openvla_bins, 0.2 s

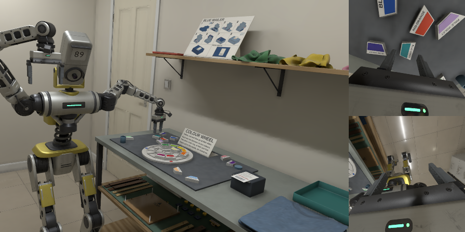R -536 -146 1178, -9 97 20, -76 7 -65, 110. L -121 107 2046, -10 97 21, -57 12 -82, 56. Base. Camera 598, 9 -97 -20

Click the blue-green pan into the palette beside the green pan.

128 128 128 128 128 128 255 127 141 130 128 128 128 129 128 128 128
